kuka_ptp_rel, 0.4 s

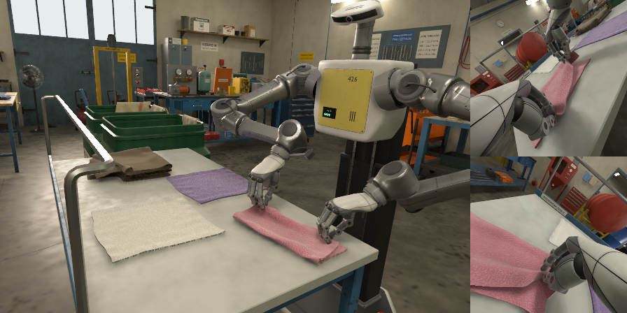R joints 66 23 -90 119 27 -97 111, 510 65 851, 0 0 -100, 100 1 0, 0, tips 18 49 132, 27 63 136, 7 63 135, -11 56 131. L joints 17 81 -72 132 -23 -35 88, 432 263 816, 21 -11 -97, -87 44 -23, 0, tips 19 -49 129, 25 -66 134, 6 -63 133, -11 -66 131. Torso joints 719. Base. Camera 1075 747 1236, -53 -80 -26, -84 54 4

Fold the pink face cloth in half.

R: PTP_REL {A1 0.02, A2 -0.04, A3 0.02, A4 -0.06, A5 0.04, A6 0.00, A7 -0.02}
L: PTP_REL {A1 -0.01, A2 0.03, A3 0.03, A4 -0.05, A5 0.00, A6 0.09, A7 0.05}
L: SET_thumb({thumb_x -0.7, thumb_y 5.7, thumb_z 4.0})
L: SET_index({index_x 0.5, index_y -2.5, index_z 2.5})
L: SET_middle({middle_x -0.3, middle_y 1.0, middle_z 1.8})
L: SET_ring({ring_x 0.0, ring_y 6.4, ring_z 0.3})
